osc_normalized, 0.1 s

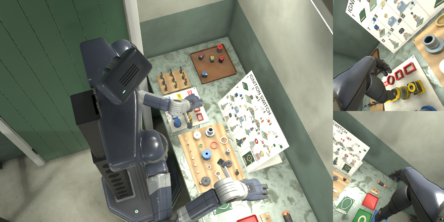R 381 -446 445, 0 0 -100, 100 0 0, 96, tips 15 -12 123, 21 106 124, 4 106 125, -13 107 122, -28 104 102. L 366 109 94, -2 30 -95, -98 -18 -4, 43, tips 15 -18 124, 24 -76 125, 7 -75 125, -10 -40 63, -22 -39 56. Base. Camera 23 -690 1838, 11 42 -90, 96 -29 -2

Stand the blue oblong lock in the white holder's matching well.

[0.000, 0.000, 0.000, 0.000, 0.000, 0.000, -1.00, 0.000, 0.000, 0.000, 0.000, 0.000, 0.000, 0.000, 0.000, 0.000, 0.000, 0.000, 0.000, 0.000, 0.000, 0.000, 0.098, 0.143, 0.008, -0.054, -0.021, 0.145, 0.10, 0.000, 0.000, 0.000, 0.000, 0.000, 0.000, 0.000, 0.000, 0.000, 0.000, 0.000, 0.000, 0.004, 0.000, 0.006, 0.000, 0.000, 0.000]
